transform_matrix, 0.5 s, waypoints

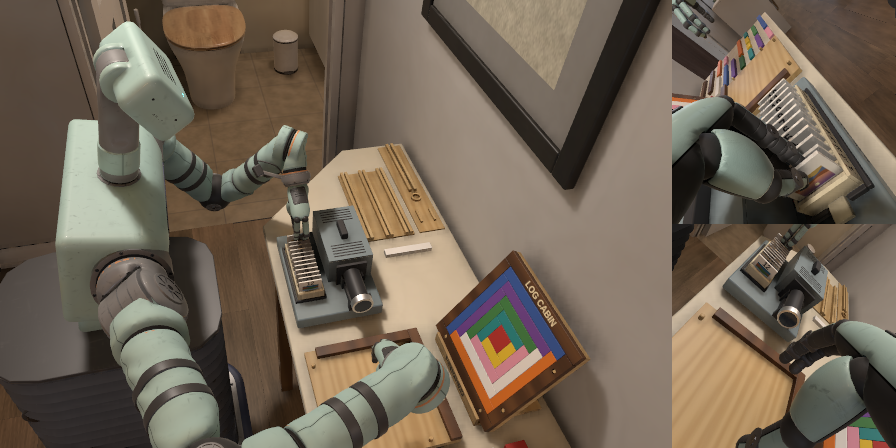R 442 -350 172, 0 0 -100, 18 98 0, 68, tips 13 -1 104, 18 80 105, 4 79 105. L 393 81 98, -2 -8 -100, -9 99 -7, 2, tips 12 -31 105, 18 -45 106, 3 -46 105. Base. Camera 206 -782 1013, 22 67 -71, 96 -26 5
right matrix: -0.984 0.177 0.001 0.442 0.177 0.984 0.004 -0.350 0.000 0.004 -1.000 0.172; gripper: 0.068; thumb: 0.013 -0.001 0.104; index: 0.018 0.080 0.105; middle: 0.004 0.079 0.105
left matrix: -0.996 -0.086 -0.020 0.393 -0.084 0.994 -0.075 0.081 0.026 -0.073 -0.997 0.098; gripper: 0.002; thumb: 0.012 -0.031 0.105; index: 0.018 -0.045 0.106; middle: 0.003 -0.046 0.105
base: 0.000 0.000 0.000

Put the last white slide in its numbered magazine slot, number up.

right matrix: -0.984 0.177 0.000 0.442 0.177 0.984 0.004 -0.350 0.000 0.004 -1.000 0.172; gripper: 0.069; thumb: 0.012 -0.002 0.105
left matrix: -0.996 -0.086 -0.020 0.394 -0.085 0.994 -0.075 0.085 0.026 -0.073 -0.997 0.138; gripper: 0.026; thumb: 0.013 -0.017 0.104; index: 0.018 -0.061 0.105; middle: 0.003 -0.062 0.105
